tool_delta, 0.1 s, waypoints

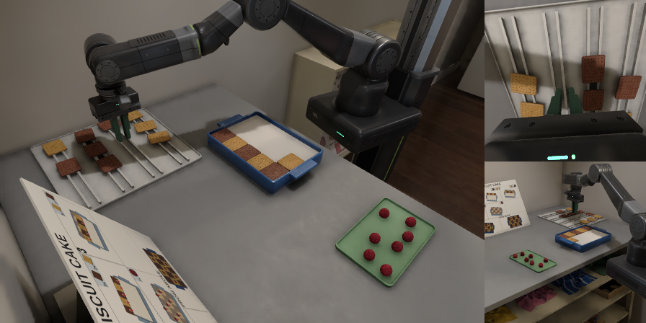R -302 511 709, 0 100 0, -75 0 -67, 13. Base. Camera 1419, 3 64 77, 100 -4 0

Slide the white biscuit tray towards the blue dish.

R501498532 B500500500
